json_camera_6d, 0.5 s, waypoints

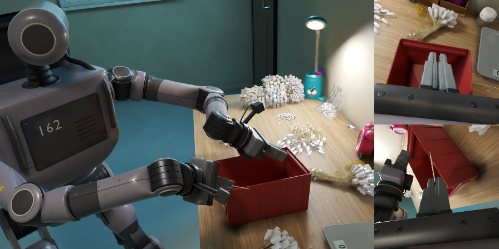R 94 143 845, 65 19 73, -18 98 -9, 1. L 256 83 978, 85 39 35, 18 42 -89, 5. Camera 685, -10 -89 -44
{"right": {"position": [0.094, 0.143, 0.845], "rotation": [0.735, 0.073, -0.674, -0.184, 0.978, -0.095], "gripper": 0.001}, "left": {"position": [0.256, 0.083, 0.978], "rotation": [0.492, -0.822, -0.287, 0.179, 0.418, -0.891], "gripper": 0.005}}

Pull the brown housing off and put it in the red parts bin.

{"right": {"position": [0.094, 0.143, 0.845], "rotation": [0.732, 0.076, -0.677, -0.189, 0.977, -0.095], "gripper": 0.000}, "left": {"position": [0.256, 0.083, 0.978], "rotation": [0.495, -0.820, -0.287, 0.178, 0.419, -0.890], "gripper": 0.000}}
